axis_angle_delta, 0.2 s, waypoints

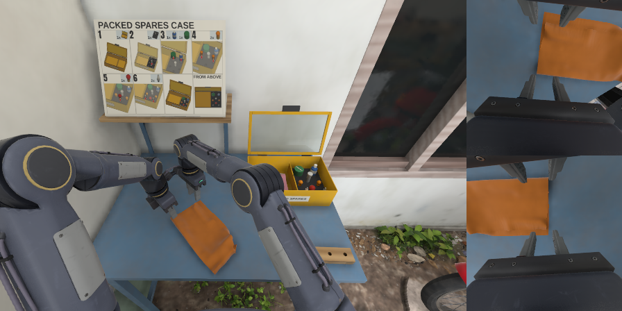R 537 155 70, -10 1 -99, 70 71 -6, 34. L 459 230 69, 1 -10 -100, -70 -71 6, 35. Base. Head 0 41. Camera 58 2 697, 75 0 -66, 0 -100 0

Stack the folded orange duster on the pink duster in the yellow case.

right position: -0.2 -0.3 -1.8; rotation: -0.04 -0.28 -0.96 1.6
left position: 0.1 0.1 -1.8; rotation: -0.04 -0.28 -0.96 1.6
base: 0.0 0.0 0.0
